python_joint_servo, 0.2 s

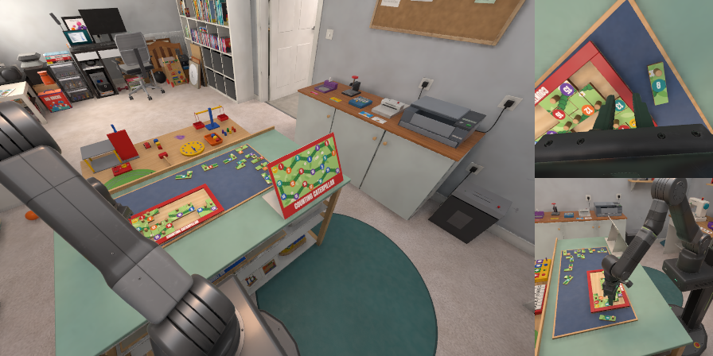R joints -20 55 82 -1 43 -126, 586 120 836, 0 -1 -100, 55 84 -1, 25. Torso joints 492. Base. Head -38 44. Camera -103 -50 1538, 57 -44 -69, -61 -79 0
arm.servo_j([-0.348, 0.968, 1.428, -0.012, 0.746, -2.204])
arm.gripper.move(0.025)
torso.move(0.492)
base.move(0.000, 0.000, 0.000)
head.move(-0.657, 0.759)

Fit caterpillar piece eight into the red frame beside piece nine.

arm.servo_j([-0.422, 1.007, 1.351, 0.000, 0.789, -2.182])
head.move(-0.654, 0.760)
